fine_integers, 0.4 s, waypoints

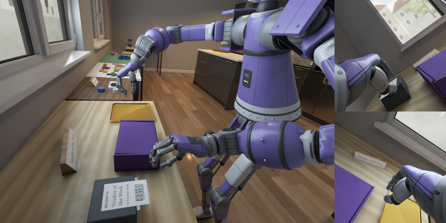R 535 -152 203, -14 9 -99, 99 -3 -14, 17, tips 15 28 125, 21 59 126, 4 61 126, -12 60 122. L 448 235 125, 69 1 -73, -73 0 -69, 30, tips 15 -24 125, 21 -69 126, 4 -70 126, -13 -70 122. Camera 535 592 461, -23 -87 -43, -97 21 10
53488,-15157,20269,-21430,-20687,511,1712,1537,2778,12487,2057,5923,12603,428,6057,12559,-1217,5990,12161,44789,23480,12452,-17766,17743,-7024,3034,1513,-2418,12468,2073,-6946,12557,406,-6958,12572,-1287,-7033,12163

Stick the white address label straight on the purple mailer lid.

53514,-15164,20226,-21430,-20683,515,0,1547,3937,12468,2058,5012,12513,428,5064,12570,-1219,5161,12157,44626,28743,8097,-15952,15688,-9072,3060,1499,-2415,12514,2071,-6982,12527,408,-6922,12601,-1292,-7067,12167
